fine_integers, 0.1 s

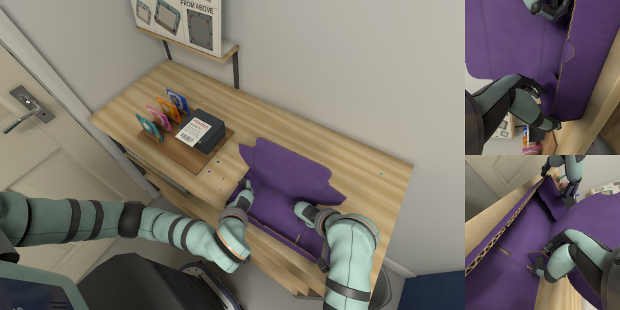R 527 -125 25, 25 -2 -97, 9 100 0, 0, tips 16 32 90, 16 43 91, 6 37 53. L 436 45 62, 14 61 -78, -98 -2 -19, 60, tips 12 -2 105, 18 -73 105, -1 -75 105. Base. Camera 281 -133 646, 36 40 -84, 68 -73 -6
52684,-12519,2530,1239,28870,-189,0,1572,3167,8978,1600,4326,9149,567,3734,5287,43564,4478,6189,-18581,17101,4398,5975,1231,-166,10459,1829,-7281,10515,-109,-7520,10498,0,0,0

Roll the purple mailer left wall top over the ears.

52749,-12543,1941,1217,28893,-184,0,1860,5062,7776,1995,2624,7844,567,3730,5293,43657,4290,5417,-18369,18065,4780,5610,1229,-293,10472,1777,-7144,10538,332,-7122,10507,2,-9,-3
